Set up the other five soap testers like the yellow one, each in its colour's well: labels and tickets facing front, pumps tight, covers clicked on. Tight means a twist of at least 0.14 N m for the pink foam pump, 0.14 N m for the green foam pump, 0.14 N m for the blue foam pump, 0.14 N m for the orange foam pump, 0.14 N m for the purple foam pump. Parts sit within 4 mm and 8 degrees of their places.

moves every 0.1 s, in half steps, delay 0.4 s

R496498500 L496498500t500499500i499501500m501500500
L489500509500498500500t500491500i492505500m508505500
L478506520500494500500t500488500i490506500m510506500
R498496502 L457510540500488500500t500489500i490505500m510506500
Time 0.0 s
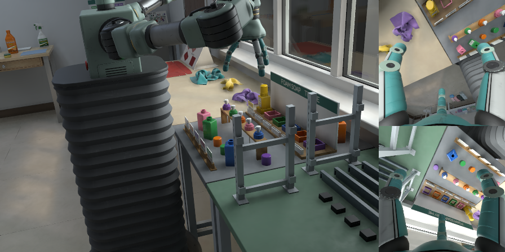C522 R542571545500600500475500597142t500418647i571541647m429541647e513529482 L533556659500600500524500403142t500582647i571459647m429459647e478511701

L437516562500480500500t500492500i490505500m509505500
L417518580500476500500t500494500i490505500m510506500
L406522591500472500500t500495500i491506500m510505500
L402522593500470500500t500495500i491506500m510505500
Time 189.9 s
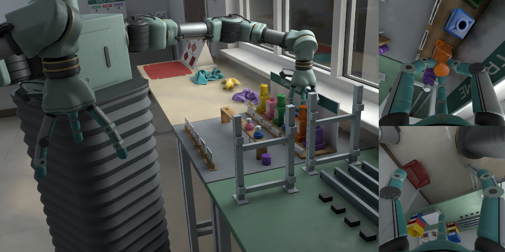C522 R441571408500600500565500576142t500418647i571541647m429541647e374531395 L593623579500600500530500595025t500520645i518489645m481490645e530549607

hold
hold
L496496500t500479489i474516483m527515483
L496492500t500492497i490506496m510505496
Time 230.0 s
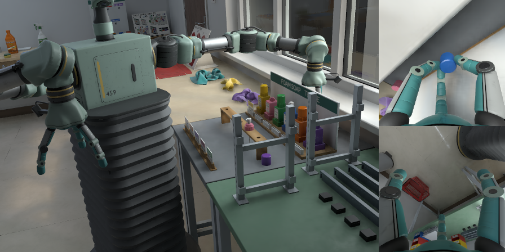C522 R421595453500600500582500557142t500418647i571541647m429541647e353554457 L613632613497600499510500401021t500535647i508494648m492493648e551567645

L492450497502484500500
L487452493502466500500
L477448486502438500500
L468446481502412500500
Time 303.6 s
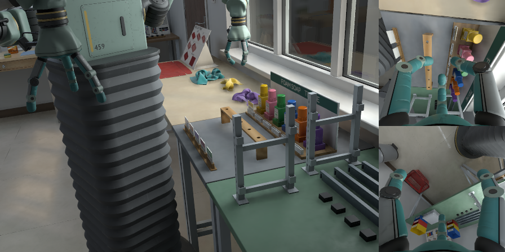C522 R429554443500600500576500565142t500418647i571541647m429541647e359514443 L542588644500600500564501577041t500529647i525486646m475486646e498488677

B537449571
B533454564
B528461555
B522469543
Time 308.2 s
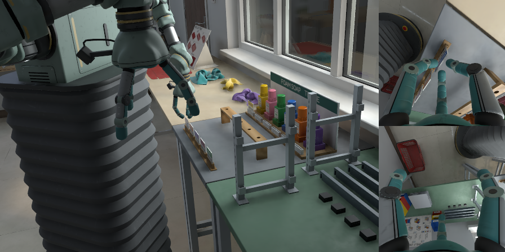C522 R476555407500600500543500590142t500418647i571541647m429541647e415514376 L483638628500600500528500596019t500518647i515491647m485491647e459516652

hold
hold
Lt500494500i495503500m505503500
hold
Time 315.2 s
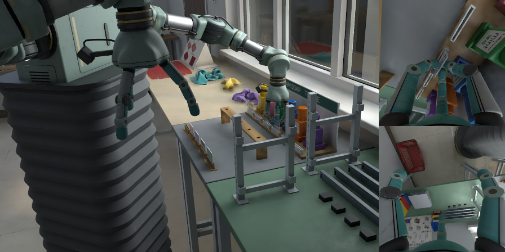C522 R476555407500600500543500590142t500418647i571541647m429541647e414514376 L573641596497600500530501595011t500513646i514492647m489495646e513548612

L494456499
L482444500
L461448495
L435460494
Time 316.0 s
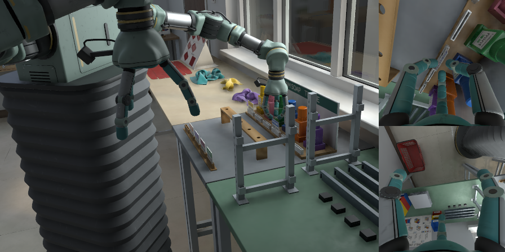C522 R476555407500600500543500590142t500418647i571541647m429541647e414514376 L571633596498600500530501595020t500518646i516491647m484491647e511543617

L374498487
L376502487500498498500
L374504487
L374504487
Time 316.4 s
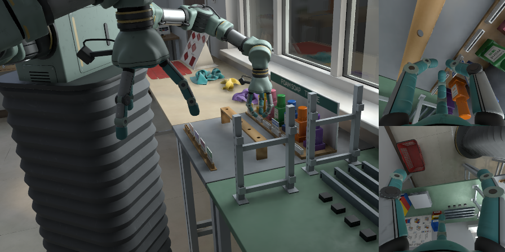C522 R476555407500600500543500590142t500418647i571541647m429541647e414514376 L554630594498600500529500596020t500518646i516491647m484491647e502538628

L374504487
L376504487
L376504485
L380504486500498500500
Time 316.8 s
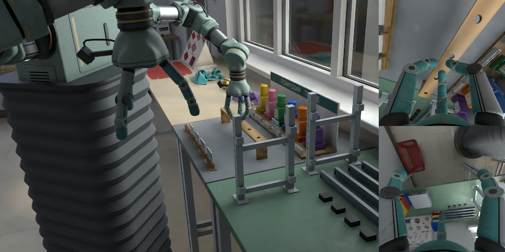C522 R476555407500600500543500590142t500418647i571541647m429541647e414514376 L533630592499600501528500596020t500518646i516491647m484491647e493534636

L390504488
L413504492
L437504493
L464504497
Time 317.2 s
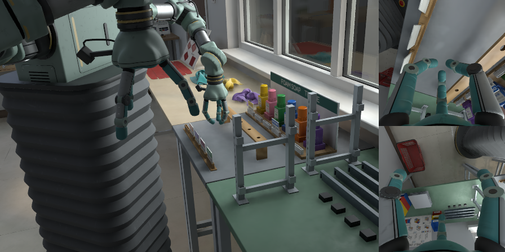C522 R476555407500600500543500590142t500418647i571541647m429541647e415514376 L511632589499600501528500596020t500518646i516491647m484491647e488531641

hold
L494502499
L498502500
hold
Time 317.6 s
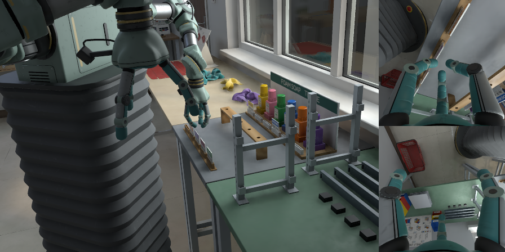C522 R475555407500600500543500590142t500418647i571541647m429541647e415514376 L495633587500600501527499596020t500518646i516491647m484491647e485531642

hold
hold
L500512500500500498500
L500524500
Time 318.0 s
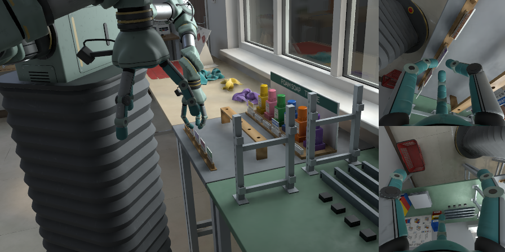C522 R476555407500600500543500590142t500418647i571541647m429541647e415514376 L493633587499600501527500596020t500518646i516491647m484491647e486532642

L500538500498500498500
L498538502
L498534500
L498524500
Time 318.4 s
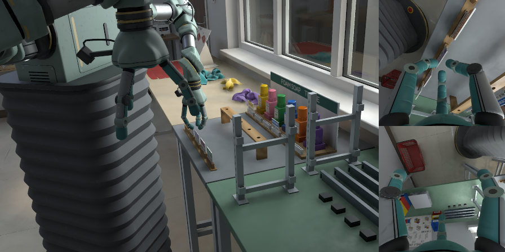C522 R475555407500600500543500590142t500418647i571541647m429541647e415514376 L494635587500600501527500596020t500518646i516491647m484491647e486532642

L498514500
hold
hold
hold
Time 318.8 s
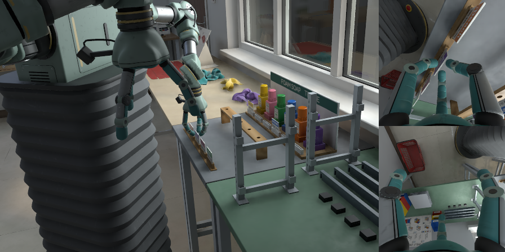C522 R476555407500600500543500590142t500418647i571541647m429541647e415514376 L494642587500600500527500596020t500518646i516491647m484491647e488537640

Lt500496500i496502500m505502500
Lt500495500i495503500m505503500
Lm505503499
Lt500495500i495503499m505503499
Lt500495500i495503499m505503499
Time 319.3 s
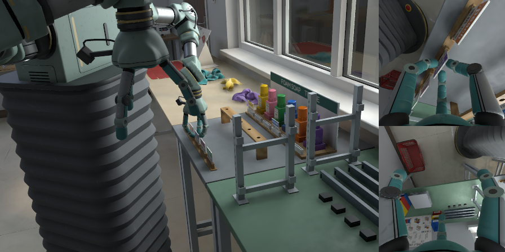C522 R476555407500600500543500590142t500418647i571541647m429541647e415514376 L494643587500600500527500596019t500517646i516491647m484491647e488537639

Lt500495500i495503500
Lt500499499i498501499m501500499
Lt500496498i493504496m505502497
Lt500492495i488507492m510505494
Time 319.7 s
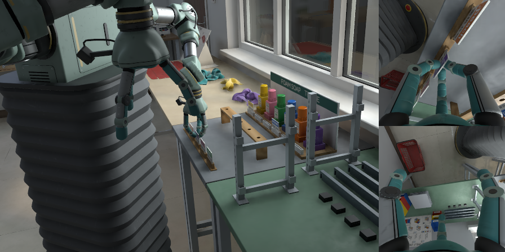C522 R476555407500600500543500590142t500418647i571541647m429541647e415514376 L494643587500600500527500596007t500511647i510494647m490494647e488537639

Lt500490494i485508490m513506492
L498494500t500491495m511505494
L498480500i486509490m511504494
L500462498i487509491
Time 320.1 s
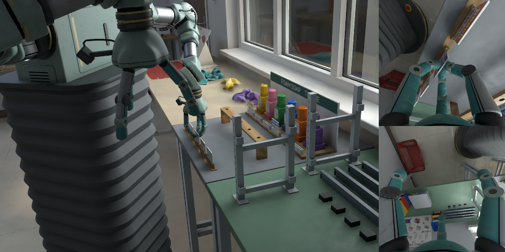C522 R476555407500600500543500590142t500418647i571541647m429541647e415514376 L494643587500600500527500596003t500509646i509495647m492496646e488537640

L513448493
L531442487
L560444477
L583448467
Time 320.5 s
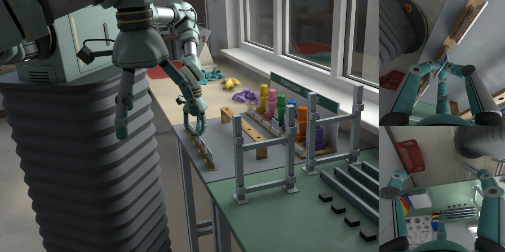C522 R476555407500600500543500590142t500418647i571541647m429541647e415514376 L494641587500600500527500596000t500508645i509495646m494497645e488537640

L605452459
L615456456i486510491m511502495
L618460453
L616464454
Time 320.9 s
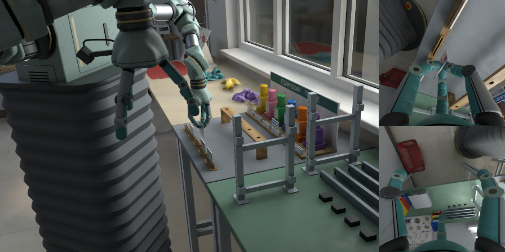C522 R475555407500600500543500590142t500418647i571541647m429541647e415514376 L501632584501600500527500596000t500508645i509495646m494497645e487533641

L616470454
L616476454e565520438
L618484453
L619492455
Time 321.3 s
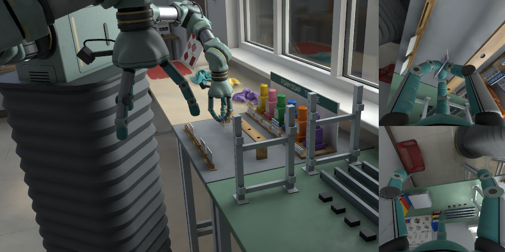C522 R476555407500600500543500590142t500418647i571541647m429541647e415514376 L521625577500600500527500596000t500508645i509495646m494497645e493535636

L619502455
L617508456
L618512453
L616514454i486511491m511501495
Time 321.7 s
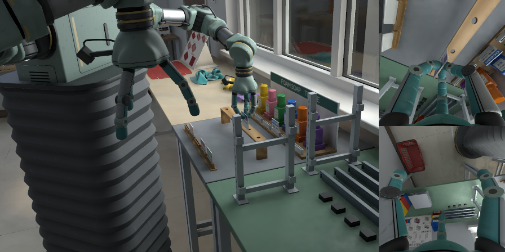C522 R476555407500600500543500590142t500418647i571541647m429541647e415514376 L542622569500600499527501596000t500508645i509495646m494497645e504539627

L613516456
L603516461t500491495i486508491m511506493
L582514469
L556512479
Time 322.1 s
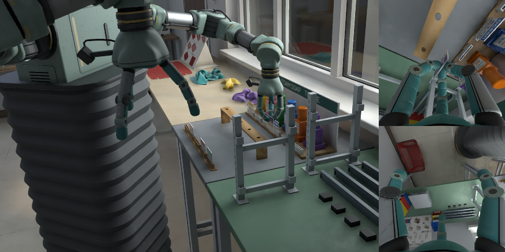C522 R476555407500600500543500590142t500418647i571541647m429541647e414514376 L563623562499600499527501596000t500508645i509495646m494497645e514543613

L529508489
L512506497
L500504500502500498500
L498504502
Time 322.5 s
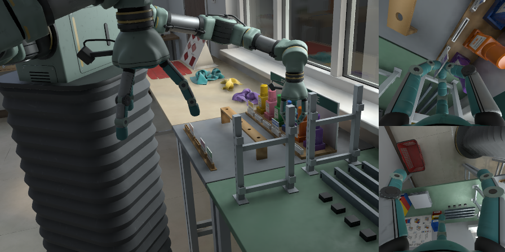C522 R476555406500600500543500590142t500418647i571541647m429541647e414514376 L580627555499600499527501596000t500508645i509495646m494498645e523547595

hold
L498502500
hold
hold
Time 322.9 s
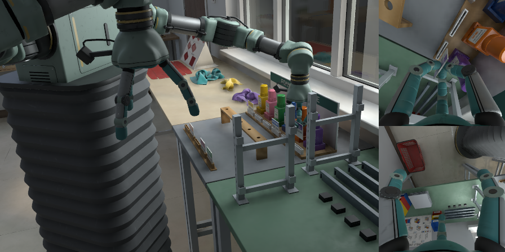C522 R475555407500600500543500590142t500418647i571541647m429541647e414514376 L583628554500600500527500596000t500508645i509495646m494498645e524548589

hold
L494512503496502502500
L494528505494506505500
L494538505
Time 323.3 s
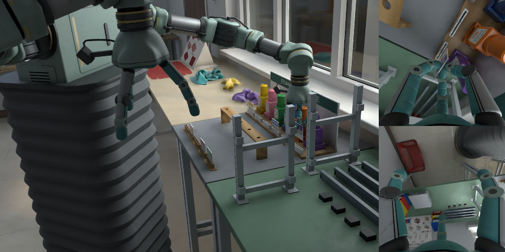C522 R476555407500600500543500590142t500418647i571541647m429541647e414514376 L583629554500600500527500596000t500508645i509495646m494498645e524549589

L494534503
L496526500
L496518500
L496518500
L498518500
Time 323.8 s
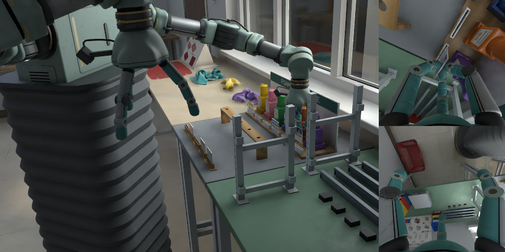C522 R475555407500600500543500590142t500418647i571541647m429541647e414514376 L583633555498600498529502596000t500508645i509495646m494498645e524551587

L498518500
L498514500
L498508502
hold
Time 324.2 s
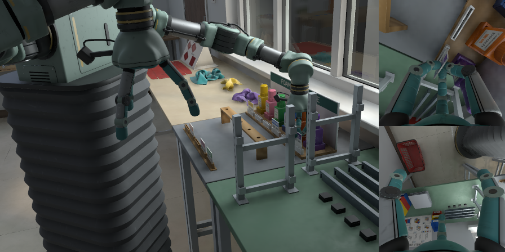C522 R476555407500600500543500590142t500418647i571541647m429541647e414514376 L583638555498600498530503595000t500508645i509495646m494498645e524554585

hold
hold
Lt500493497i490507494m509504495
Lt500498499i496502498m503501498
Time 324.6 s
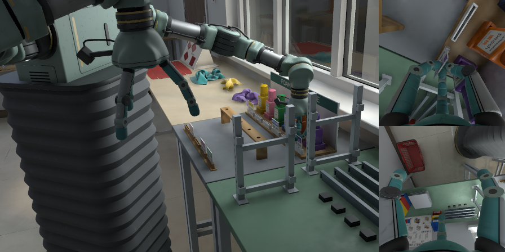C522 R476555407500600500543500590142t500418647i571541647m429541647e414514376 L583641555498600498530503595000t500508645i509495646m494498645e524556583

Lt500501500i501500500m499500500
Lt500502500i502499500m498499500
Lt500503500i502499500m497498500
Lt500504500i503498500m497498500
